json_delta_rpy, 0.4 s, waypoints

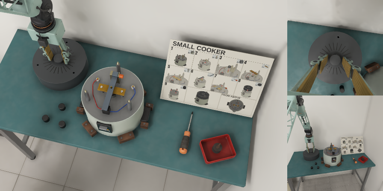R 880 -107 839, 0 0 -100, 0 -100 0, 66. Base. Camera 168 -679 2141, 43 10 -90, 24 -97 0

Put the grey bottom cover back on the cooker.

{"arm": {"position": {"x": 0.3, "y": 0.0, "z": -0.4}, "grip": 0.07}}
